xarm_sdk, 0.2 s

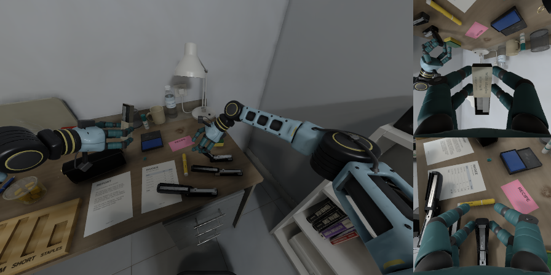R 566 40 107, -5 66 -75, 100 7 0, 40, tips 18 -28 131, 19 28 131, -19 19 132, -19 -19 132. L 490 272 244, 79 -38 -48, 43 90 1, 29, tips 19 22 131, 19 -23 131, -19 -22 131, -19 23 131. Base. Head 0 42. Camera 137 2 542, 74 0 -67, 0 -100 0
right.set_servo_cartesian([565.7, 40.3, 106.9, -179.8, -41.4, 94.1])
right.set_gripper_position(303)
right.move_thumb(18.5, -28.0, 131.1)
right.move_index(18.6, 28.0, 131.5)
right.move_middle(-18.6, 18.5, 132.0)
right.move_ring(-18.6, -18.9, 131.9)
left.set_servo_cartesian([489.9, 272.0, 244.5, 179.0, 61.2, 153.4])
left.set_gripper_position(219)
left.move_thumb(18.6, 22.3, 130.7)
left.move_index(18.6, -22.7, 130.7)
left.move_middle(-18.6, -22.3, 130.8)
left.move_ring(-18.6, 22.6, 130.7)
base.move(0.0, 0.0, 0.0)
head.move(0.1, 41.9)

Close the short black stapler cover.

right.set_servo_cartesian([567.8, 8.0, 126.2, -179.9, -49.8, 94.1])
right.set_gripper_position(302)
right.move_thumb(18.5, -27.8, 131.1)
right.move_index(18.6, 28.1, 131.4)
right.move_middle(-18.6, 10.0, 129.6)
right.move_ring(-18.6, -10.4, 129.2)
left.set_servo_cartesian([489.9, 272.1, 244.4, 178.9, 61.1, 153.4])
left.set_gripper_position(107)
left.move_thumb(18.6, 16.2, 128.8)
left.move_index(18.6, -14.3, 128.5)
left.move_middle(-18.6, -13.6, 128.3)
left.move_ring(-18.6, 14.8, 128.4)
head.move(0.1, 42.0)
